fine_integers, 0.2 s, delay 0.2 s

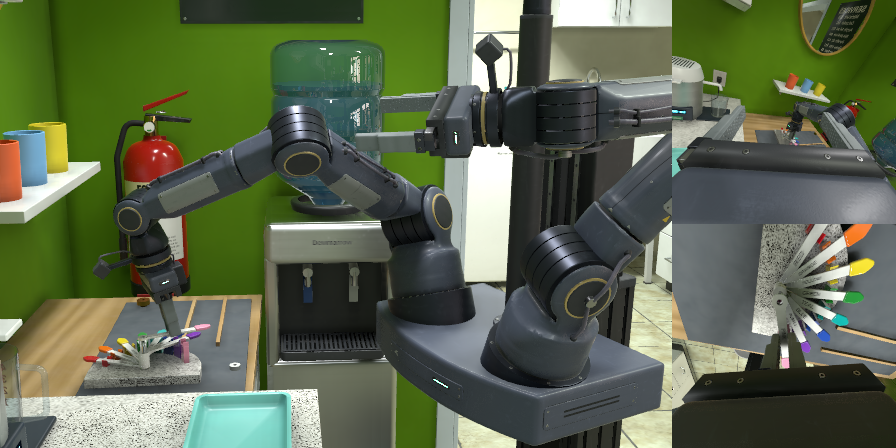R 515 -295 97, -21 1 -98, -2 -100 0, 11. L 356 160 500, 69 -72 -7, -67 -68 29, 110. Base. Camera 834 985 600, -44 -87 -24, -89 45 0
51525,-29485,9692,-31177,326,3343,1074,35603,16035,49951,18281,-4753,15019,11000,0,0,0

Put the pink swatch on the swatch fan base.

51747,-29555,9238,-30914,326,5197,0,35612,16035,49949,18276,-4760,15029,11000,15,-7,3
